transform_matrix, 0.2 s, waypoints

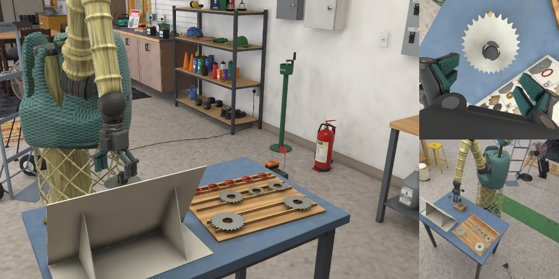R 332 -597 156, 0 -7 -100, 93 -38 3, 112. Base. Camera 771 -1744 716, -11 93 -35, 99 12 1
matrix: 0.378 0.926 -0.002 0.332 0.923 -0.377 -0.073 -0.597 -0.068 0.026 -0.997 0.156; gripper: 0.112
base: 0.000 0.000 0.000

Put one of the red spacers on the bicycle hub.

matrix: 0.465 0.885 -0.008 0.377 0.883 -0.464 -0.063 -0.565 -0.059 0.022 -0.998 0.162
